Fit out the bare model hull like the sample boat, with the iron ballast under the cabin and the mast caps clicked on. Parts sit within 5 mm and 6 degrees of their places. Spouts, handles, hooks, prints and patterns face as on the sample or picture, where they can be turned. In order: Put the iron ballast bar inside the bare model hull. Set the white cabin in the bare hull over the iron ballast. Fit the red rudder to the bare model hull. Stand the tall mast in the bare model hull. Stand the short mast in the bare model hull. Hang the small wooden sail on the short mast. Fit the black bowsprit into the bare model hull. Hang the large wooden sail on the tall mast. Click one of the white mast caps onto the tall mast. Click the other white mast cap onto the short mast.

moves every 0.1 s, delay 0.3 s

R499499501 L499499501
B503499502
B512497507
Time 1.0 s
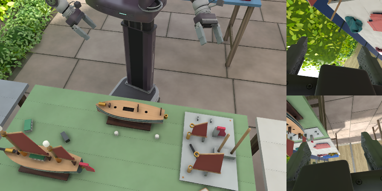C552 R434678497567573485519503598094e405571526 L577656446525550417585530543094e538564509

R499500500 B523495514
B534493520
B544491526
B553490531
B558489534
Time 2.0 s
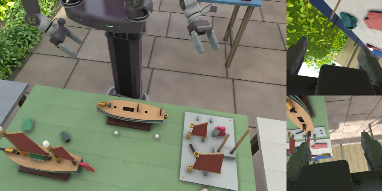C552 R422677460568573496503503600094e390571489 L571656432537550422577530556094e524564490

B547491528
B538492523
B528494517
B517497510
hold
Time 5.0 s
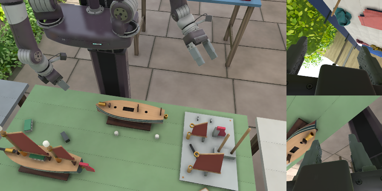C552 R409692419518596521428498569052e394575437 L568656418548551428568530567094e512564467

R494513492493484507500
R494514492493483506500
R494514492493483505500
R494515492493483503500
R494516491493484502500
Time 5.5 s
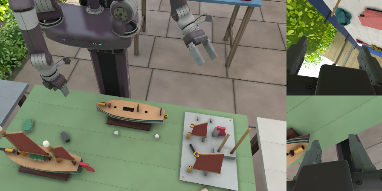C552 R406699414499599513411493545052e399579434 L568656418548551428568530567094e512564467

R494518489493484500500
R494519488493483498500
R495519488493483497500
R496520488493484495500
R496520488492485494500
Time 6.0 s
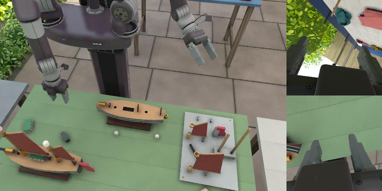C552 R403709408494600498401494516052e402585431 L568656418548551428568530567094e512563467

R496520488491486493500
R496520487492486492500
R495521487492486491500
R496522487491486492500
R496521487490486493500
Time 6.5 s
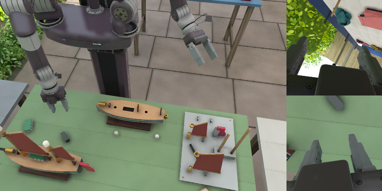C552 R401720401506599484401504487052e396595426 L568656418548551428568530567094e512564467

R495520487489487494500
R495519488488487495500
R496517488486488496500e484528504 Le501500500
R496516488485489497500
R497515489486489499500
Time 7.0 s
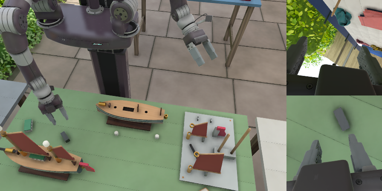C552 R400732394525593472410512459052e386609420 L567656418548551428568530567094e512564467

R498514490487490500500
R499511493489493501500
R499507496492496501500
hold
hold
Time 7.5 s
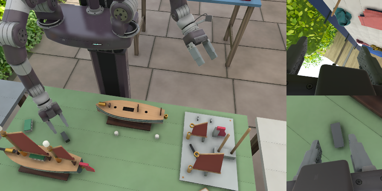C552 R399741387536583457421503439052e379624422 L567656418548551428568530567094e512563467

R499499500
hold
R499500500
R501504498
R504508496
R505511494
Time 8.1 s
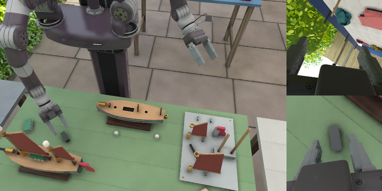C552 R399743386536581454422499437052e378628422 L567656418548551428568530567094e512563467

R505512493
R505512494499500499500
R505510495
hold
R500501501
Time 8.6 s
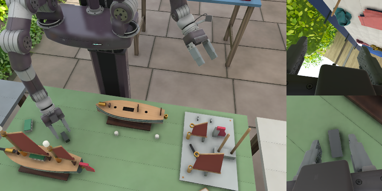C552 R401748384536581454422499437052e381633421 L567656418548551428568530567094e512563467

hold
R499499501500500500460
R499499500500500500460
R499499501500500500460
R500499501500500500479
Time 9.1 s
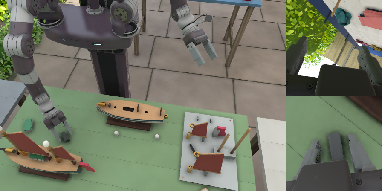C552 R403751382537580454422499437052e381637421 L567656418548551428568530567094e512563467

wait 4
R499499501
hold
R498498501
hold
hold
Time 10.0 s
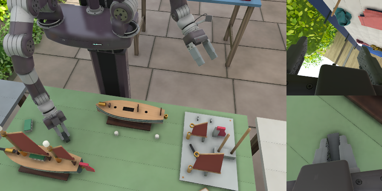C552 R403750382537581454422500437022e382636421 L567656418548551428568530567094e512563467

R500499502
R500498502
R500490501
R502482502500499500500
R513476505500496500500
R525472508500492500500
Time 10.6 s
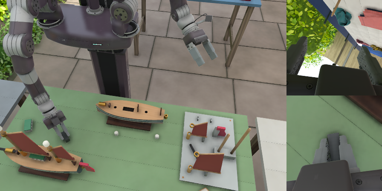C552 R403750382537581454422499437022e381636421 L567656418548551428568530567094e512563467

R537472510500490500500
R545476512500489499500
R549478513500488499500
R548480514500488499500
R549480514500488499500
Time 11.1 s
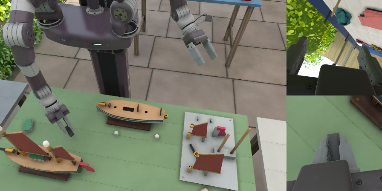C552 R413738385540581458429499430022e388624421 L567656418548550428568530567094e512563467

R549481515500488499500
R549482515499488500500
R549484516500488500500
R550484517500488499500
R549486520500488499500
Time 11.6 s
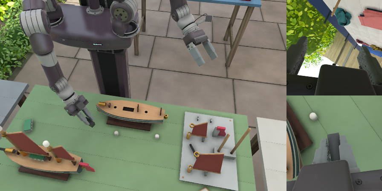C552 R440727392549581467445499416022e406614425 L568656418548551428568530567094e512563467

R549489521500488499500
R548492523500488499500
R544498524500488499500
R538504524500489499500
R525509519500492500500
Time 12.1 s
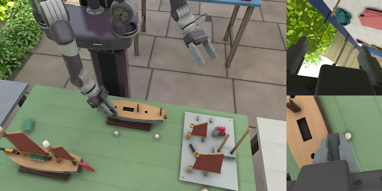C552 R467720401555581479465499406022e423608432 L568656418548551428568530567094e512563467

R513511513500495500500
R505507507500497499500
R501502502
hold
hold
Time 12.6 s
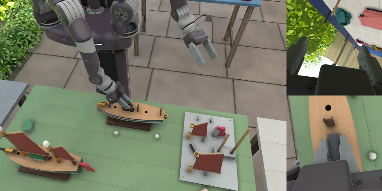C552 R484724412557581488481499402022e434613437 L568656418548551428568530567094e512563467

R499499501
R499501501
R498503501500500501500
R498504501
R499505501
R499505501
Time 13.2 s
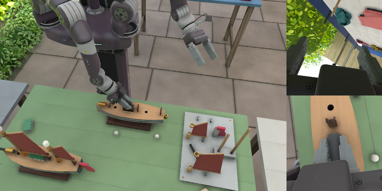C552 R485725412558581489482499402022e434614437 L568656418548551428568530567094e512563467

R499504500
R499504501
R499504501500500500514
R499503501
hold
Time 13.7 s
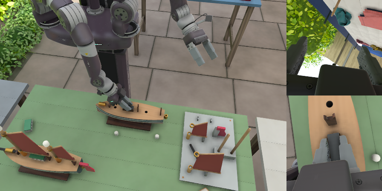C552 R484728412557581489482499402022e435617436 L568656418548551428568530567094e512563467

hold
hold
R494492502
R489485503500500499528
R481479505500502499500
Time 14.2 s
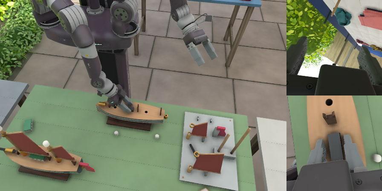C552 R484730412557581489482499402036e435618436 L568656418548550428568530567094e512563467

R473477507500504500500
R462482508500507500500
R453490508501511500500
R448497506501513500500
R447501503500513500500
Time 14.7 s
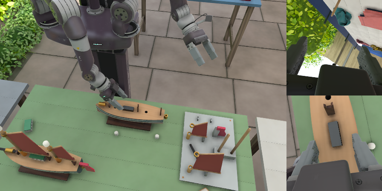C552 R475720414557581486478499403064e430609437 L568656418548550428568530567094e512563467

R447504501500513500500
R447506500500513501500
R447507499500513501500
R446508498500514500500
R446509497500514500500
